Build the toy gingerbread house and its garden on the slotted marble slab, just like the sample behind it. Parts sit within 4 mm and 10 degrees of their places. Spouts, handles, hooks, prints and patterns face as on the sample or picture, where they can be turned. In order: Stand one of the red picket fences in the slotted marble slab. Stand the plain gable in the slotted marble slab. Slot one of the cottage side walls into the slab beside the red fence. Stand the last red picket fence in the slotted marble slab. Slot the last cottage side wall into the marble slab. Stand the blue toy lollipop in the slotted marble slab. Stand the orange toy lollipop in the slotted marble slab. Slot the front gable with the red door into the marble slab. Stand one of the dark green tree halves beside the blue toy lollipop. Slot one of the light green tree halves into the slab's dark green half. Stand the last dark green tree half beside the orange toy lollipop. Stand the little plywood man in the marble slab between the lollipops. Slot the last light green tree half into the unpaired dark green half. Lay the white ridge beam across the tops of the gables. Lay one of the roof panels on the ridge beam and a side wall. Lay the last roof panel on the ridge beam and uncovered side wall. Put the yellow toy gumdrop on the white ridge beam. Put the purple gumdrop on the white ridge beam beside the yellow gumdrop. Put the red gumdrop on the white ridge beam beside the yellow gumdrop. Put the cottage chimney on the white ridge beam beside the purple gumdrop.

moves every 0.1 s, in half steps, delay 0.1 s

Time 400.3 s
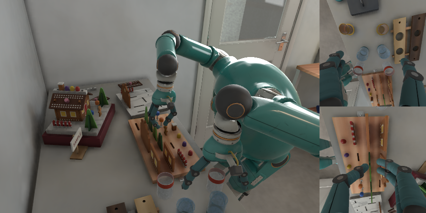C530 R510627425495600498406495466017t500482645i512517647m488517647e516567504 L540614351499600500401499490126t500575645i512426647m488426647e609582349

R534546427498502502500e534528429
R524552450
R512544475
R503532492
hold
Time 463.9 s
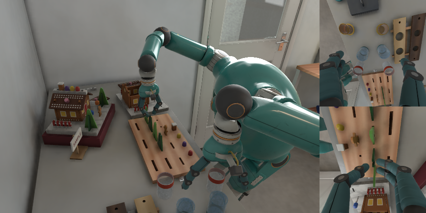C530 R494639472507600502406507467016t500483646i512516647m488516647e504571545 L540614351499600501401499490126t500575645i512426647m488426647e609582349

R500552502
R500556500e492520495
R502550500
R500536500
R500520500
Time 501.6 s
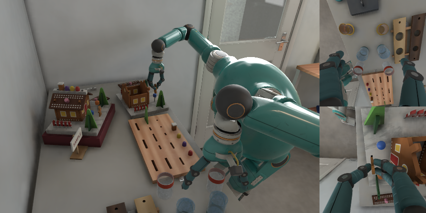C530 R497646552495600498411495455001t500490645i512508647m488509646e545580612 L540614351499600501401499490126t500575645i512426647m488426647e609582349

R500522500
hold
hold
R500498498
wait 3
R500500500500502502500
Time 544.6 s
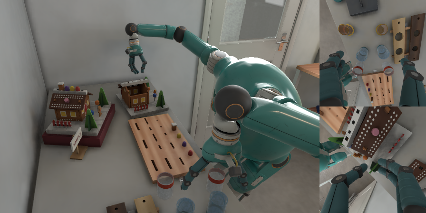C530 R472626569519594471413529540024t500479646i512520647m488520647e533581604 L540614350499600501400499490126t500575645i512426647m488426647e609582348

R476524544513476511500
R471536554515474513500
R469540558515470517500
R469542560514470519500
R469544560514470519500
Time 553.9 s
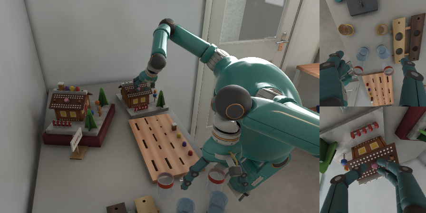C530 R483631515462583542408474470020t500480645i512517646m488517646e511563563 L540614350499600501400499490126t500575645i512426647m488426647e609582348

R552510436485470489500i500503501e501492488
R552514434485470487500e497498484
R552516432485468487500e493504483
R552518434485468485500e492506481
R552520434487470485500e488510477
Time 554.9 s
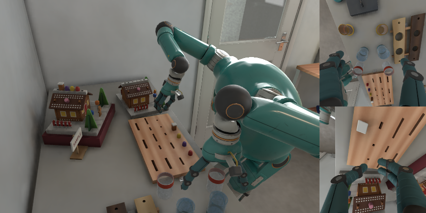C530 R511640480474597504432485429023t500479645i512519647m488519646e507566549 L540614350499600500400499490126t500575645i512426647m488426647e609582348

R550522434492470481500
R550524434494470481500e488522455
R548524436494470481500e490526451
R545524442495472484500e492526453
R536526453497478488500
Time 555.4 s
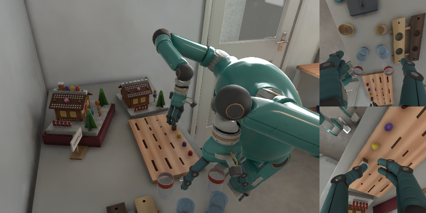C530 R525647462493600493453491412023t500479645i512519647m488519646e504573536 L540614350499600500400500490126t500575645i512426647m488426647e609582348

R523526470497486492500
R511520485499494494500
R502510494500498498500
hold
hold
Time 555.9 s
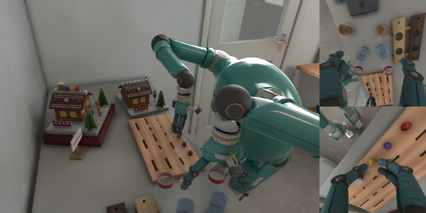C530 R528651458496600492457491410023t500479645i512519647m488519646e503577531 L540614350499600501400499490126t500575645i512426647m488426647e609582348

R500500502
hold
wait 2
R500514502
R500528502498500498500
R500534502
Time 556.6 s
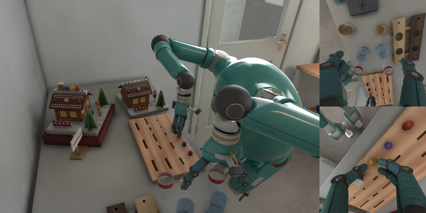C530 R528654459497600492457491410023t500479645i512519647m488519646e503579532 L540614350499600501400499490126t500575645i512426647m488426647e609582348

R500530500
hold
R500506500
Rt500504501i500495500m500496501
R500504500
Ri500495500
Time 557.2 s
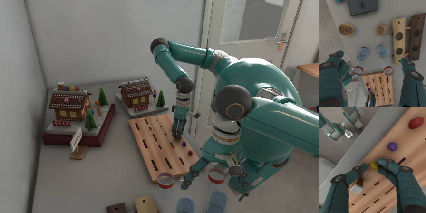C530 R528657459497600492457491410020t500481645i512518647m488518647e502581531 L540614351499600501400499490126t500575645i512426647m488426647e609582348

Rt500505500i500494500m500494500
Rt500505500i500495500m500494500
Rt500505500i500494500m500494500
Rt500503500i500499499m500499499
Rt500504498i500497498m500496498
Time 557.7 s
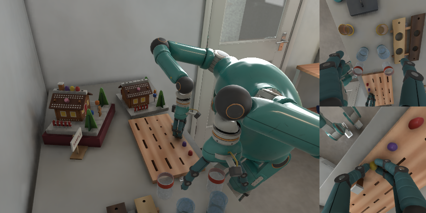C530 R528657459497600492457491410010t500485646i512512647m488513648e502581531 L540614350499600501400499490126t500575645i512426647m488426647e609582348

Rt500508496i500494497m500493496
Rt500511495i500491496m500490496
R500496500t500510496i500492497
R500484500
R496462506
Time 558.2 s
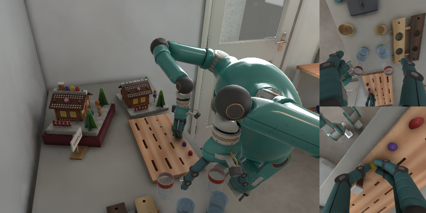C530 R528656459497600492457491410008t500486645i512510646m488512646e502580532 L540614350499600501400499490126t500575645i512426647m488426647e609582348

R489442515
R475434536e510460549
R461436559500498500500
R449444576500496500500
R443454583500496500500
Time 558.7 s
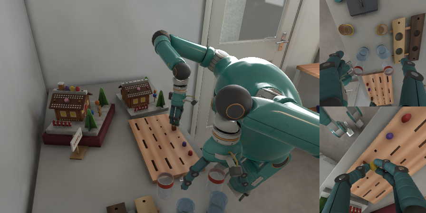C530 R521641468497600491458491410008t500486645i512510646m488512646e505572549 L540614350499600501400499490126t500575645i512426647m488426647e609582348

R440462587500496500500
R440468587502496500500
R440472589502496500500e531502589
R438472589500496500500e537500585
R440474589500496500500e538502575
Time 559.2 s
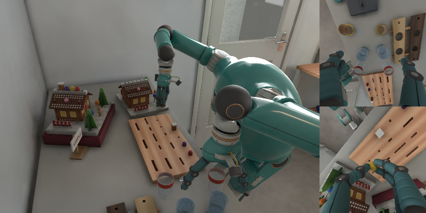C530 R503631495497599490462490408008t500486645i512510646m488512646e512573575 L540614350499600501400499490126t500575645i512426647m488426647e609582348

R440474589502496500500e538502569
R438474589502496500500
R438474591502496502500
R438474591500496502500
R438476589500496500500
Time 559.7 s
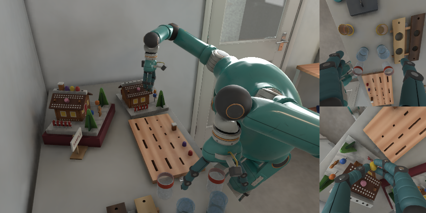C530 R486623519497599490466490407008t500486645i512510646m488512646e522575591 L540614350499600501400499490126t500575645i512426647m488426647e609582348

R441480585502496500500
R445482582502496502500
R456492567
R470506544500498500500
R484512523e506498504
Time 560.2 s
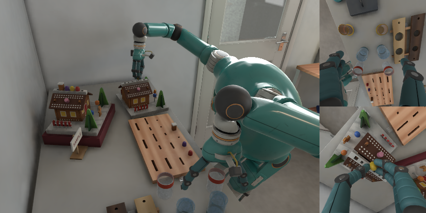C530 R473621538497599490469490406008t500486645i512510646m488512646e526577597 L540614350499600501400499490126t500575645i512426647m488426647e609582348

hold
R500500500502500502500
hold
hold
hold
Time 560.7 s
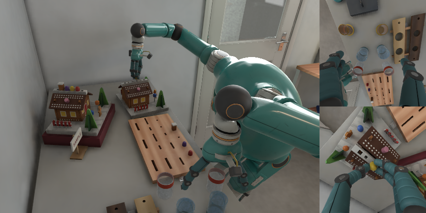C530 R473621539497600491469490406008t500486645i512510646m488512646e527576597 L540614350499600501400499490126t500575645i512426647m488426647e609582348

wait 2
R500500500502500500500
R500500500504500500500
R500504498504500498500
R502510498504500498500
R500514500
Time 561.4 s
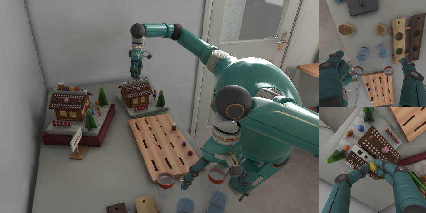C530 R473622539497600494469493405008t500486645i512510646m488512646e526576596 L540614350499600501400499490126t500575645i512426647m488426647e609582348

R500516500
R500518500
R500518500
R500514500
hold
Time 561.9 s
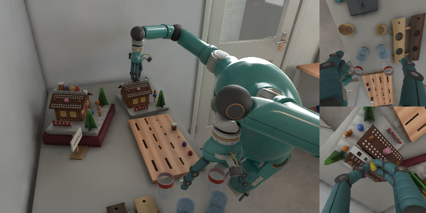C530 R473625539497600494469493405007t500487644i512510646m488512646e526577596 L540614350499600501400499490126t500575645i512426647m488426647e609582348

hold
Rt500505498i500497499m500495498
Rt500499500i500499500m500499500
Rt500498500i500502500m500501500
Rt500497500i500503500m500503500
Rt500496501i500504500m500504500
Rt500493501i500507500m500506500
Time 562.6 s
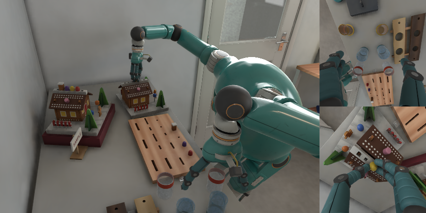C530 R473625539497600494469493405011t500486643i512513646m488515646e526577596 L540614350499600501400499490126t500575645i512426647m488426647e609582348

Rt500491502i500507500m500506500
Rt500490502i500505500m500504500
Rt500490503
Rt500493502
R500496502t500501501m500500501
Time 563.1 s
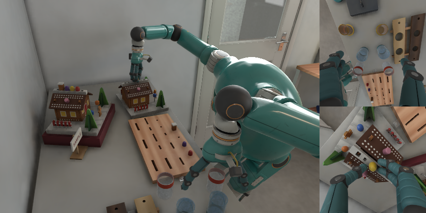C530 R473626539497600494469493405027t500475646i512519646m488519646e526577596 L540614350499600501400499490126t500575645i512426647m488426647e609582348

R500480502t500504500m500500501
R507466487500498500500
R523460464500496500500
R537472439500496500500
R549496420500494500500
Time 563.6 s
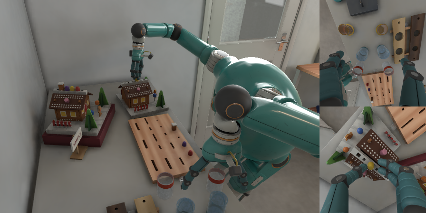C530 R477618532497600494471493405023t500479646i512519646m488520647e524575594 L540614350499600501400499490126t500575645i512426647m488426647e609582348

R556514408498492500500e478490470
R558524409498492500500e475490464
R558528411498494500500e469496457
R556530410498494498500e466498451
R556532410498492498500e465498445
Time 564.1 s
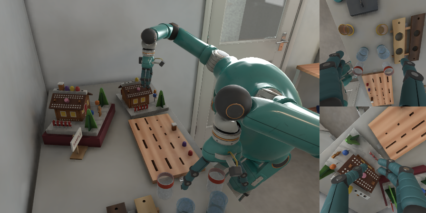C530 R491624510497600493477493403023t500479646i512520646m488520647e516573583 L540614350499600500400499490126t500575645i512426647m488426647e609582348

R556532410498492500500e463500435
R556532410498492500500e464502429
R556532410498492500500e466502423
R556532410498492500500e471498415
R556532410498494500500
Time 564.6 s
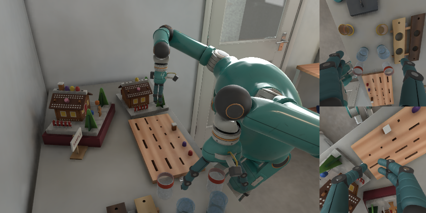C530 R508633483498600492484492402023t500479646i512520646m488520647e507573563 L540614350499600500400499490126t500575645i512426647m488426647e609582348

R556530410498494500500
R556532410498492498500
R556532410498492498500
R556534410498492500500e499508398
R551534416498494500500
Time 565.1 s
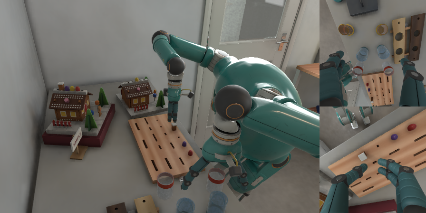C530 R524642459500600492491492401023t500479646i512520646m488520647e503575535 L540614350499600500400500490126t500575645i512426647m488426647e609582348

R549536422498494500500
R537534439498494500500
R523532462
R511522483
R504510494
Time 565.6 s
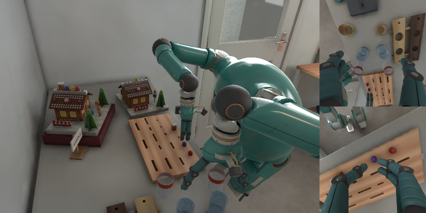C530 R532650445500600491495491401023t500479646i512520646m488520647e505580519 L540614350499600501400499490126t500575645i512426647m488426647e609582348

hold
hold
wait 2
R500514500
R500528502
R500532502
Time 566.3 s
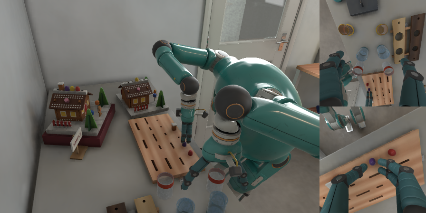C530 R533654445500600491495491401023t500479646i512520646m488520647e505582519 L540614350499600501400499490126t500575645i512426647m488426647e609582348

R500526500e501506494
R500516500e500504496
R500506500500498500500e500500500
Rt500505500i500496501m500495500e500500500
R500504500500500500500i500496500
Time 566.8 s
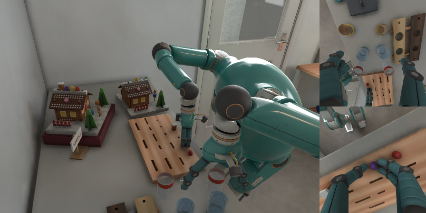C530 R533657445500600491496491400022t500480645i512519646m488519647e505582518 L540614350499600501400499490126t500575645i512426647m488426647e609582348

Rt500505500i500496500m500495500
Rt500505500i500495500m500494500
Rt500505500i500495500m500495500
Rt500505500i500495500m500494500
Rt500503500i500495500m500500499
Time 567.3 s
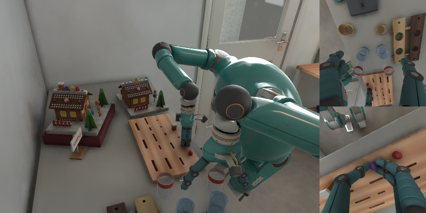C530 R533657445500600491495491400011t500485646i512513647m488513648e505582518 L540614351499600501400499490126t500575645i512426647m488426647e609582348

Rt500500499i500495500
Rt500505498i500497499m500494498
Rt500509496i500495497m500491497
Rt500513495i500493496m500489496
Rm500490497
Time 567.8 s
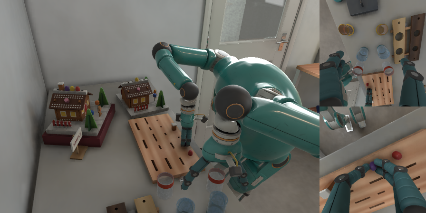C530 R533657445500600491495491401008t500486645i512510646m488512647e505582518 L540614350499600501400499490126t500575645i512426647m488426647e609582348

R498496500
R498484500
R491472509m500490496
R480464526
R468462547500498500500
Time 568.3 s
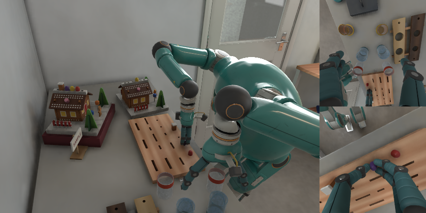C530 R531652447500600491495491401007t500487645i512510646m488512647e504580522 L540614350499600501400499490126t500575645i512426647m488426647e609582348

R454460566
R447462576500498500500
R445464580500496500500
R443466579
R443466579502496500500e510488591
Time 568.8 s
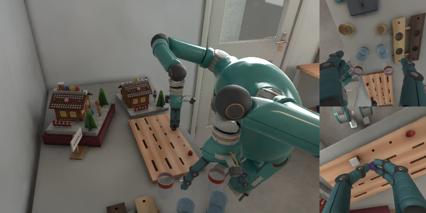C530 R516642467500600490498490400007t500487645i512510646m488512647e503577546 L540614350499600501400499490126t500575645i512426647m488426647e609582348

R443466581e517488588
R443466581500498500500e521492586
R443468579500498500500e523496580
R443468579502496500500e526496574
R443468579e528496569
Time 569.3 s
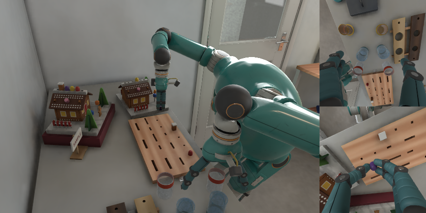C530 R501633489500600490501490400007t500487645i512510646m488512647e509575569 L540614350499600501400499490126t500575645i512426647m488426647e609582348

R443466579500498500500
R445468582500496500500
R443468581
R443466579
R443468579502498500500
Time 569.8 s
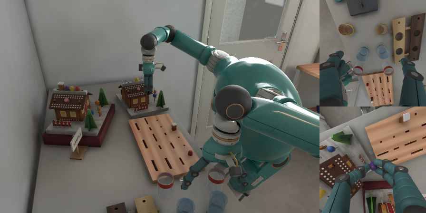C530 R485623511501599490504490401007t500487645i512510646m488512647e516575584 L540614350499600501400499490126t500575645i512426647m488426647e609582348

R443470581502496502500
R441474581500496502500e522496526
R443482579500496500500
R450494574
R461508557502498502500
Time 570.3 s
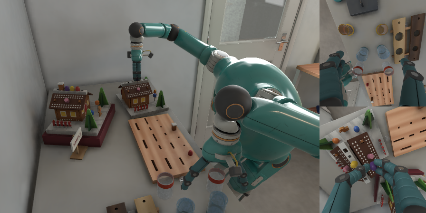C530 R470618532501599490507490401007t500487645i512510646m488512647e521576591 L540614350499600501400499490126t500575645i512426647m488426647e609582348

R477522530
R491520511
R498512504
hold
hold
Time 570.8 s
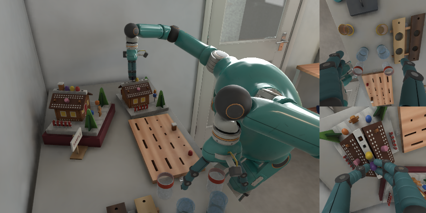C530 R467622537500600490508490401007t500487645i512510646m488512647e521578592 L540614350499600501400499490126t500575645i512426647m488426647e609582348

hold
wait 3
R500500498500500502500
R500500498500500504500
R502502500499500506500
R502504500
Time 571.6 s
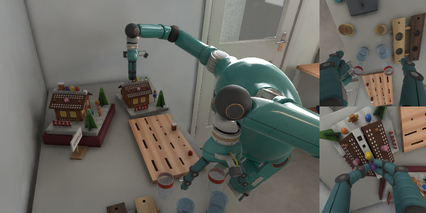C530 R467622536497599490508490401007t500487645i512510646m488512647e522578593 L540614350499600501400499490126t500575645i512426647m488426647e609582348

R500510500500500502500
R500516500
R500520500
R500520500
R500516500500500500500
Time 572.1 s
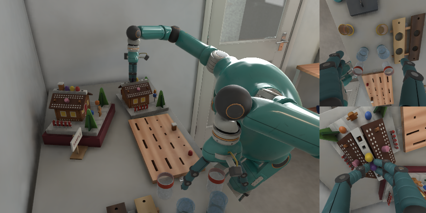C530 R467625536496599490508490401007t500487645i512510646m488512647e523579594 L540614350499600501400499490126t500575645i512426647m488426647e609582348

hold
Rt500510497m500489496
hold
Rt500507498i500496499m500491497
Rt500503499i500499500m500497499
Rt500499500i500501500m500501500
Rt500498500i500502500m500502500
Rt500497500i500503500m500503500
Rt500496499i500504500m500505500
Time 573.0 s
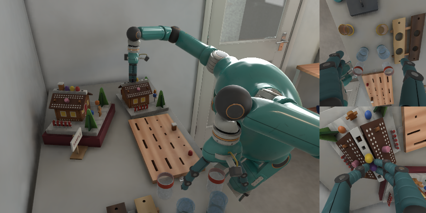C530 R467625536496599490508490401011t500484646i512511646m488513647e523579594 L540614350499600501400499490126t500575645i512426647m488426647e609582348

Rt500495499i500507500m500507500
Rt500497500m500508500
Rm500507501
Rm500506501
R500498500
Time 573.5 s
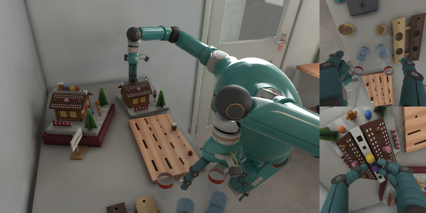C530 R467626536496599490508490401022t500480645i512518646m488520646e523579594 L540614350499600501400499490126t500575645i512426647m488426647e609582348

R500484500
R502468494m500500501
R516460473500496500500m500498500
R532462449500490500500i500501501m500497500e492480481
R546482426500486500500e486480475
